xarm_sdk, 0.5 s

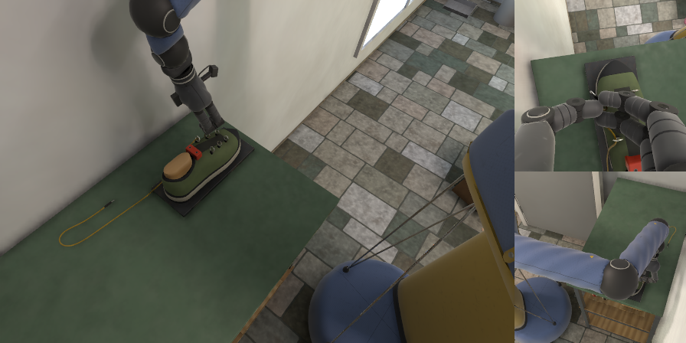R 711 -370 112, -20 -10 -97, -64 76 6, 0, tips 0 -8 158, 15 6 160, -15 4 158. Base. Camera 585 218 792, -2 -54 -84, -100 -4 5
arm.set_servo_cartesian([710.5, -370.5, 111.5, 176.6, -12.5, -139.1])
arm.set_gripper_position(0)
arm.move_thumb(0.0, -7.9, 158.3)
arm.move_index(15.2, 6.5, 159.7)
arm.move_middle(-15.2, 4.0, 158.1)
base.move(0.0, 0.0, 0.0)

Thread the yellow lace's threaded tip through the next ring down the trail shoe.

arm.set_servo_cartesian([684.9, -387.2, 125.7, 183.7, -9.2, -151.4])
arm.move_thumb(0.0, -5.8, 157.2)
arm.move_index(15.2, 3.3, 157.6)
arm.move_middle(-15.2, 4.4, 158.5)
base.move(0.0, 0.1, 0.0)
